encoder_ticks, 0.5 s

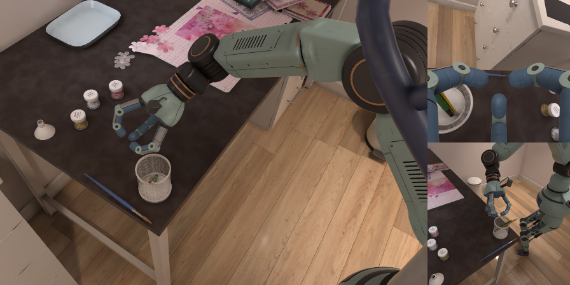R joints -35 35 84 61 56 -23, 381 518 1040, -27 76 -59, 94 34 1, 26, tips 0 -21 133, 18 11 133, -18 11 133. Torso joints 264. Camera -98 486 1685, 56 -19 -81, -22 -97 8
1644,2446,3005,2737,2685,1790,26,0,-21,133,18,11,133,-18,11,133,264

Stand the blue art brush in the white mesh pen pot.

1486,2433,2955,2222,2467,2575,27,0,-20,133,18,11,133,-19,11,132,264
